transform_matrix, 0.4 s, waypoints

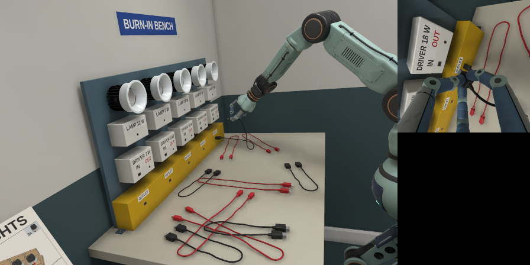R 635 -321 959, 74 -16 -65, -62 19 -76, 9, tips 0 -6 143, 15 5 145, -14 5 145. Base. Camera 194 1047 1298, 41 -87 -27, -91 -39 -13
matrix: -0.244 -0.624 0.742 0.635 -0.969 0.185 -0.162 -0.321 -0.036 -0.759 -0.650 0.959; gripper: 0.009; thumb: 0.000 -0.006 0.143; index: 0.015 0.005 0.145; middle: -0.014 0.005 0.145
base: 0.000 0.000 0.000

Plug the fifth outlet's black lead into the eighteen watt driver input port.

matrix: -0.010 -0.592 0.806 0.678 -1.000 0.010 -0.005 -0.312 -0.005 -0.806 -0.592 0.962; gripper: 0.010; thumb: 0.000 -0.002 0.141; index: -0.018 -0.004 0.121; middle: 0.019 -0.004 0.121
